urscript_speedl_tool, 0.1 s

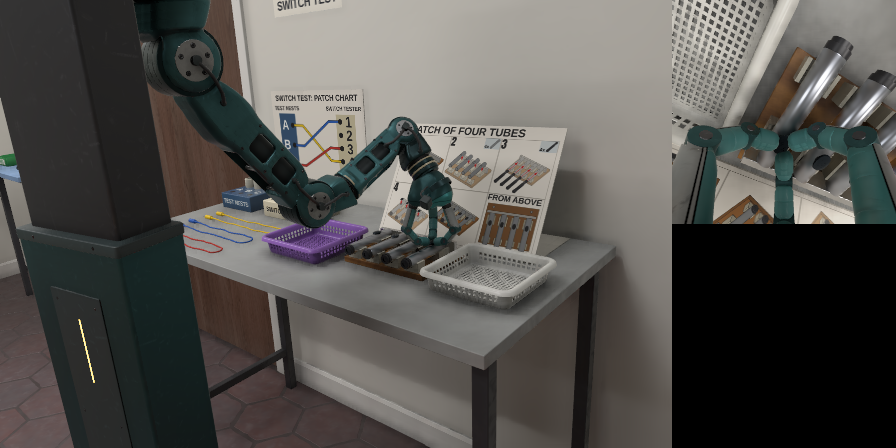R 175 410 1138, 1 100 0, -72 0 69, 12, tips 0 -15 136, 12 7 136, -12 7 136. Base. Camera 458, -2 29 96, 100 8 0

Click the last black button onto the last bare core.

speedl(in_tool([-0.005, -0.007, 0.021, 0.00, 0.00, 0.00]), a=5)
rq_move(255)
set_thumb([0.000, 0.000, 0.000])
set_index([-0.001, -0.010, -0.003])
set_middle([-0.004, -0.003, 0.012])
set_base([0.000, 0.000, 0.00])
